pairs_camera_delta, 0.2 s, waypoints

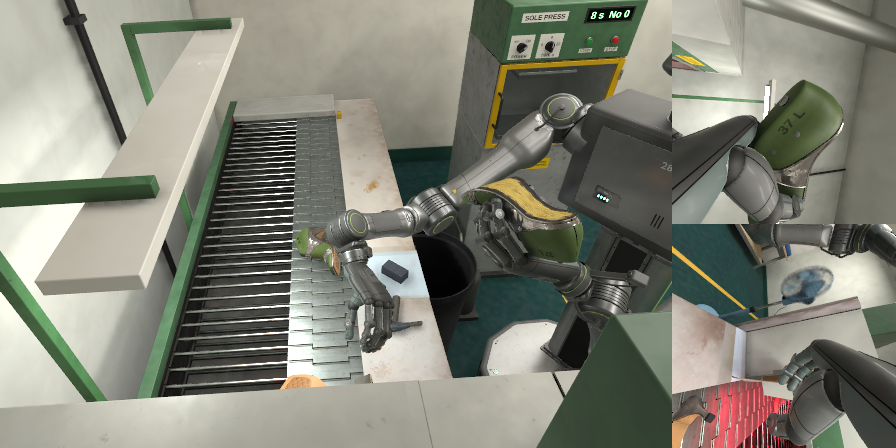R 56 252 968, -30 95 5, 75 27 -60, 44, tips 18 25 148, 25 87 149, 4 87 149, -15 88 145, -33 90 130. L 293 -35 733, -35 -94 5, 90 -32 28, 56, tips 18 -17 148, 25 -89 150, 5 -92 149, -15 -88 145, -33 -87 130. Camera 1061, -4 -77 -64

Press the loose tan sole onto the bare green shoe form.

R: position x=+1 y=+21 z=+17 grip=+1 thumb thumb_x=+0 thumb_y=-1 thumb_z=+0 index index_x=+0 index_y=+0 index_z=+0 middle middle_x=+0 middle_y=+0 middle_z=+0 ring ring_x=+0 ring_y=+1 ring_z=+0 little little_x=+0 little_y=+0 little_z=+0 | L: position x=+0 y=+20 z=+18 rotation rx=-0.3 ry=+0.1 rz=-0.1 grip=-15 thumb thumb_x=+3 thumb_y=-35 thumb_z=-8 index index_x=-1 index_y=+21 index_z=-4 middle middle_x=+0 middle_y=+12 middle_z=-3 ring ring_x=+0 ring_y=+2 ring_z=+0 little little_x=+0 little_y=+0 little_z=+0
